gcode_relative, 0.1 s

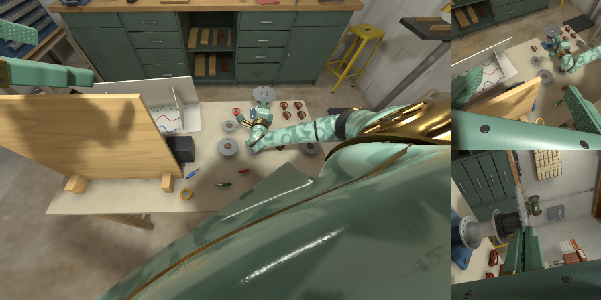R 452 -496 125, 67 -74 2, -2 2 100, 2. L 401 21 506, 35 -71 -61, -93 -33 -15, 110. Base. Camera 92 -40 620, 43 -30 -85, -57 -82 0

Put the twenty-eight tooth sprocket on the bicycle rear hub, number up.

T1 G91 G1 X0.0 Y0.1 Z-1.9 A0.0 B0.0 C0.0 S0.0
